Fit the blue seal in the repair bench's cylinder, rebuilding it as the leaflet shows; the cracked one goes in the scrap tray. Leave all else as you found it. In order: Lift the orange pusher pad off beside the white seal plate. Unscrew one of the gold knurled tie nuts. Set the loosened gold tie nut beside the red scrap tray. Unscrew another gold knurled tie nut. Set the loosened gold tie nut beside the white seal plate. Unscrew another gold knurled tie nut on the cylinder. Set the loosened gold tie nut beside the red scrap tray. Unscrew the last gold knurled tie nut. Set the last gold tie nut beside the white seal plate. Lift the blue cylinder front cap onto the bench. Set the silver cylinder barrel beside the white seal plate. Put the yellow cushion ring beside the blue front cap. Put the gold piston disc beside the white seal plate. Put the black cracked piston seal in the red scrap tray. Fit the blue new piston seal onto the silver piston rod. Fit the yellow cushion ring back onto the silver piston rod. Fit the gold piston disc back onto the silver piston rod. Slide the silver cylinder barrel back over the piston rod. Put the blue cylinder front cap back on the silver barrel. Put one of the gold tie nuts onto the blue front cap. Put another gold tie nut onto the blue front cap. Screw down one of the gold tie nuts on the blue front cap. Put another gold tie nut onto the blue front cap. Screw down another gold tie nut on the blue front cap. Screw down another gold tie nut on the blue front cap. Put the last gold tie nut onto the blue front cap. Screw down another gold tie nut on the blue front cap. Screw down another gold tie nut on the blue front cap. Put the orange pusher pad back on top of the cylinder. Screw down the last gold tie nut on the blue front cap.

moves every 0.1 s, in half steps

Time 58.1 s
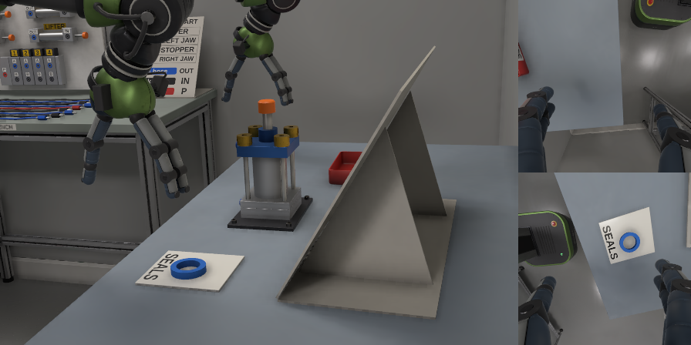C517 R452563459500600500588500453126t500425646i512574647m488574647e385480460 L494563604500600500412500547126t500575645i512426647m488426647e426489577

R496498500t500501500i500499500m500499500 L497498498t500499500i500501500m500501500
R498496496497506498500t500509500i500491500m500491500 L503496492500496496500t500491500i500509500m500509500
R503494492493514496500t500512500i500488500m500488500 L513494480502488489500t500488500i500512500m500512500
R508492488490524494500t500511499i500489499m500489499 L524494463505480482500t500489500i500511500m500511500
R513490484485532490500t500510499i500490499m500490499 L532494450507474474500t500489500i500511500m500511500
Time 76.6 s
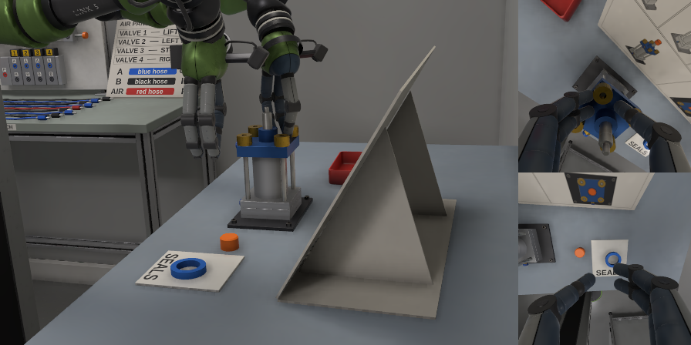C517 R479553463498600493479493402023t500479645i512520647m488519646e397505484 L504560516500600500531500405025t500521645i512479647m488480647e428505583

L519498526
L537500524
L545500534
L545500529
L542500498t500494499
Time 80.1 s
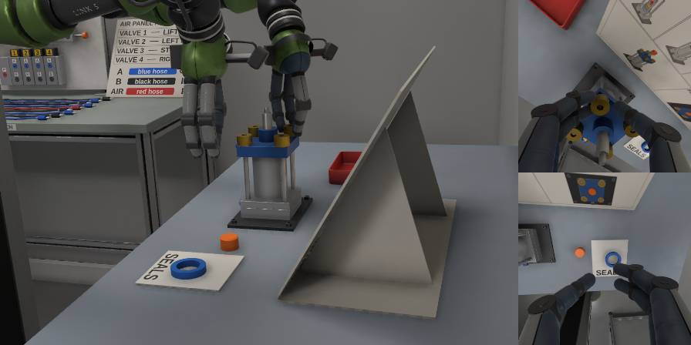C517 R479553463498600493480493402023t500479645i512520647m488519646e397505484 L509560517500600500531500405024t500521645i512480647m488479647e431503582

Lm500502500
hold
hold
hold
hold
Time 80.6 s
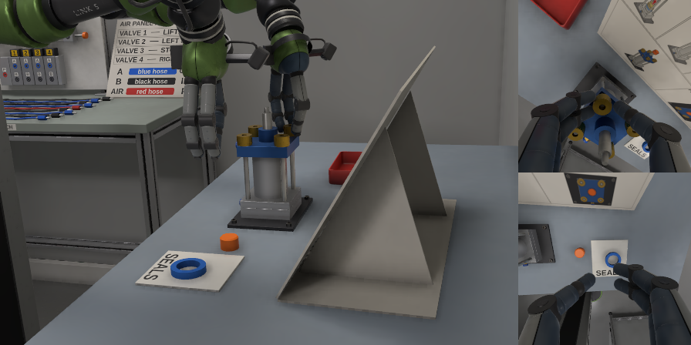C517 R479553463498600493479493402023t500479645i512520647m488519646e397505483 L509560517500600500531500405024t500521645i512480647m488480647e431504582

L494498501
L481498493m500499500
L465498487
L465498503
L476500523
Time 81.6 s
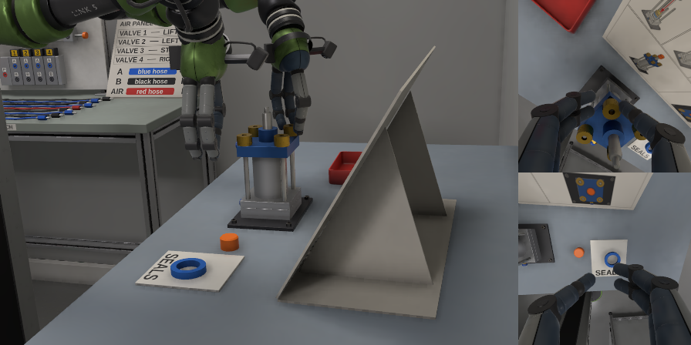C517 R479553463498600493479493402023t500479645i512520647m488519646e397505483 L509559521500600500531500405030t500527646i512480647m488480647e430504584

L534500484t500492499
L503498462
L470496457t500499500
L446498470t500501500
L439498484m500503499
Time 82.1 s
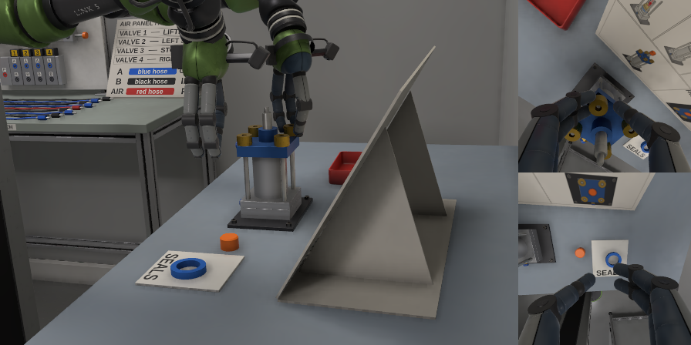C517 R479553464498600493480493402023t500479645i512520647m488519646e397505484 L509560516500600500531500405026t500520645i512479647m488477647e432503581

L453498510m500506499
L472498529m500502500
L504498531i500503499
L528500523
L540500526
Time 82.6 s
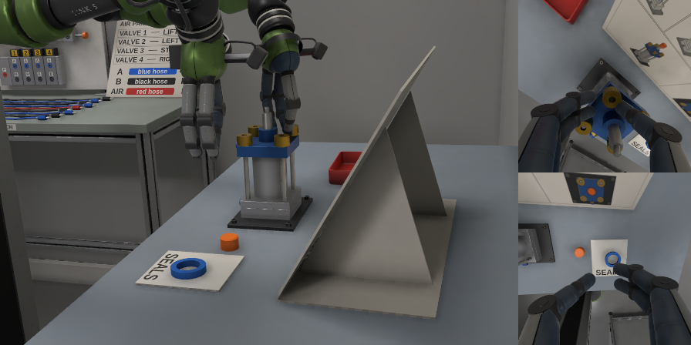C517 R479553463498600493479493402023t500479645i512520647m488519646e397505483 L506559519500600499531500405027t500524646i512480647m488480647e428505584

L547500535
L544500516
L536500485t500493498
L503498462t500494499
L470496457t500499500
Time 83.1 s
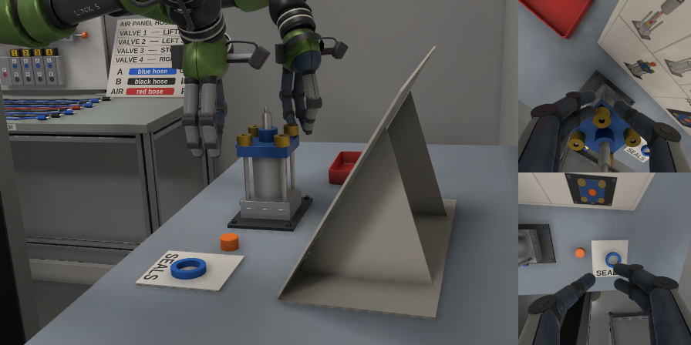C517 R479553464498600493480493402023t500479645i512520647m488519646e397505483 L513560518500600500532500405023t500520645i512480647m488479647e434502581

L446498470
L439496484m500503499
L453498510m500505498
L470498528m500502499
L504500531
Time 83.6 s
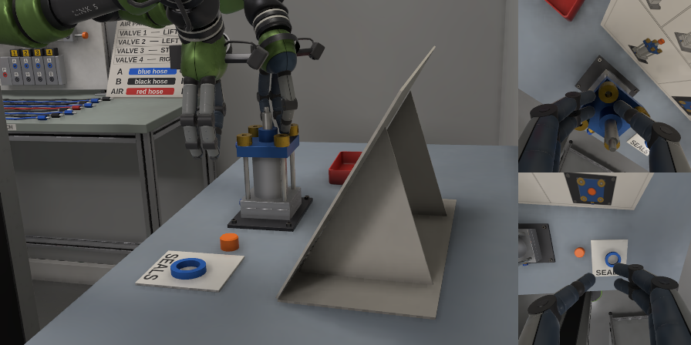C517 R479553463498600493479493402023t500479645i512520647m488519646e397505483 L504559518500600500531500405024t500521645i512480647m488480646e427505584

L528500523
L543498525
L547498535
L544500516
L534500484t500493498
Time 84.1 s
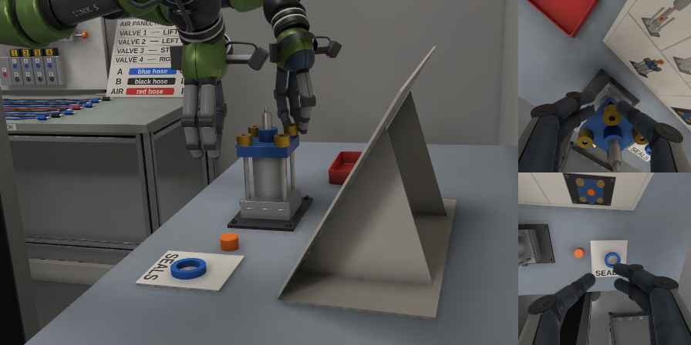C517 R479554463498600493479493402023t500479645i512520647m488519646e397505483 L512560522500600500531500405026t500523646i512480647m488480646e431504583

L503498462
L472496458t500499500
L446498470
L437498483
L451498509
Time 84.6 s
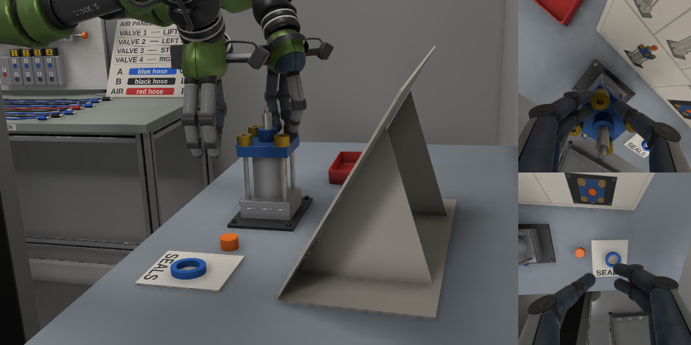C517 R479553463498600493480493402023t500479645i512520647m488519646e397505484 L506559516500600500531500405026t500521646i512477647m488479647e430504582

L472498529
L506498532
L530500524
L540500526
L547500535
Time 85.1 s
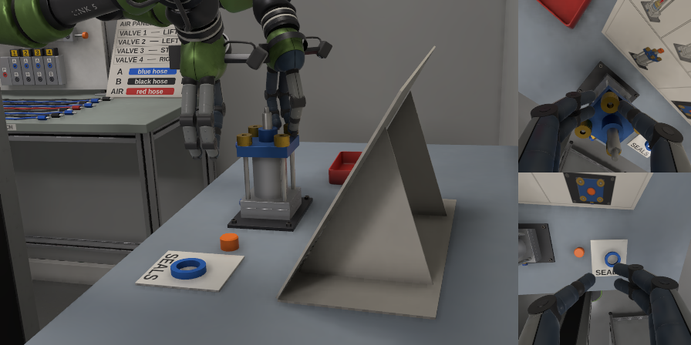C517 R479553463498600493479493402023t500479645i512520647m488519646e397505483 L508559520500600499531499405029t500526647i512480647m488480646e429504584

L542500515
L534500484t500493498
L504498460
L474496459t500499500
L463498481t500501500
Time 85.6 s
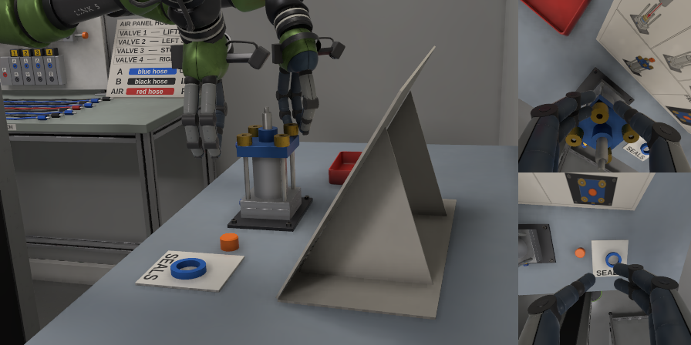C517 R479553464498600493480493402023t500479645i512520647m488519646e397505484 L511559517500600500531500405025t500520645i512480647m488476647e434502581

L471498498
L487498509
hold
hold
hold
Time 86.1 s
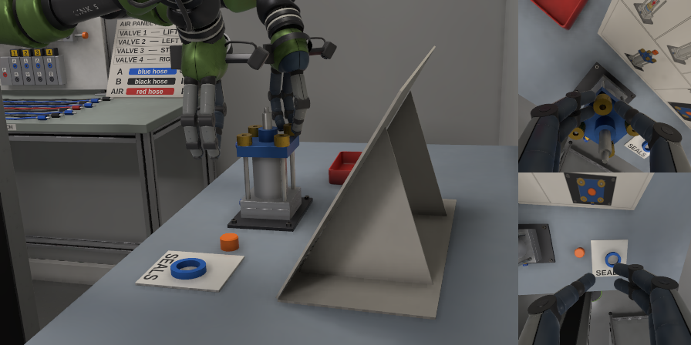C517 R479553463498600493479493402023t500479645i512520647m488519646e397505483 L509559517500600500531500405024t500521645i512480647m488480646e431503582

hold
hold
L497500501504500500500
L498502499509500501500
L498504499511500502500
L498504499509500504500
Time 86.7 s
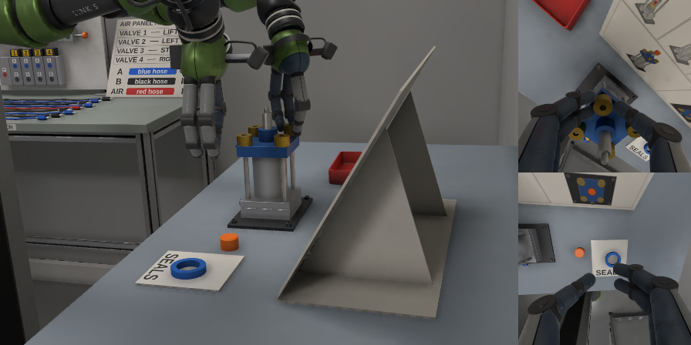C517 R479553463498600493479493402023t500479645i512520647m488519646e397505483 L509560517499600504532504405024t500521645i512480647m488480646e432503581

hold
hold
L499500502
Lt500497500i500504500m500504500
Lt500496500i500505500
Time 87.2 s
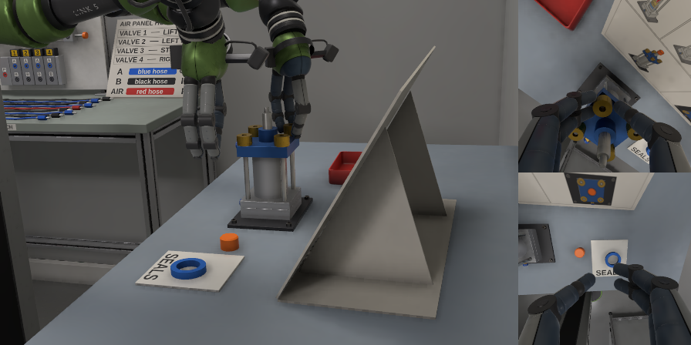C517 R479553463498600493479493402023t500479645i512520647m488519646e397505483 L509560517498600506531507405021t500520645i512482647m488482646e433502580

Lt500496500i500505500m500504500
Lt500501500i500501500m500501500
Lt500492497i500506498m500507498
Lt500481491i500515494m500516494
Lt500472485i500522489m500523489
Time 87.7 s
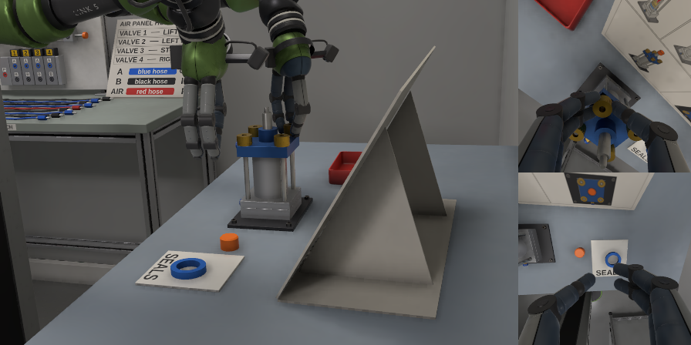C517 R479553463498600493479493402023t500479645i512520647m488519646e397505483 L509560517498600506531507405013t500515644i512486646m488484646e433502580

Lt500475487
Lt500481491i500518492m500519492
Lt500480491m500519492
Li500518492m500520492
hold
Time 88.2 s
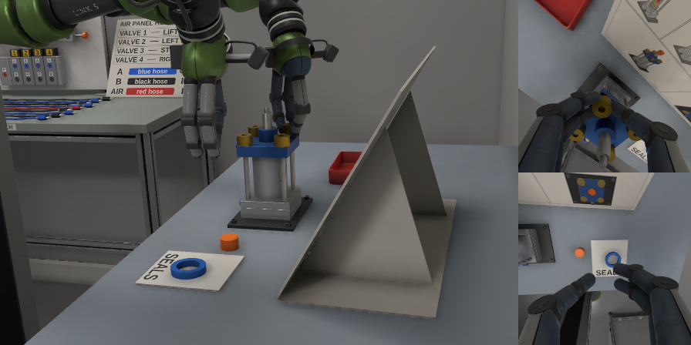C517 R479553463498600493479493402023t500479645i512520647m488519646e397505483 L509560517498600506531506405012t500514643i512486646m488485646e433502580

L499498502500492500500
L499498502500456500500
R498498506500498500500 L499496502500422500500
R496498528502492501500 L499490502500428500500
R494498558503482499500 L499482502
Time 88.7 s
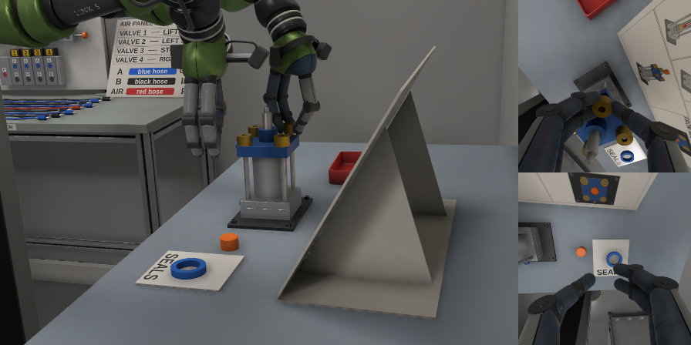C517 R479553464498600493481493402023t500479645i512520647m488519646e397505484 L509560517496600505560507420012t500515643i512486646m488485646e431503580

R495498592504472500500 L499474502t500477488i500521491m500522490
R499498616506464499500 L500468504t500481492i500517493m500518492
R509498630507458500500 L503470518501506498500
R519500633507456500500 L507480540501516498500t500482492
R534500629506456502500 L515510569500528500500i500516493
